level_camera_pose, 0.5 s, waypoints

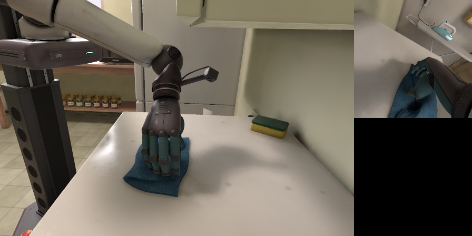R 5 264 374, 13 98 -13, -14 -11 -98, 42, tips 15 19 124, 21 75 126, 4 76 125, -12 76 122, -28 78 109. Camera 1135, 1 39 92, 100 -3 0
R501566344513598487486489402042t500500500i500500500m500500500r500500500l500500500

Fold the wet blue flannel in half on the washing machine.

R501566343515598489486491401042t499499500i500501500m501499500r500499500
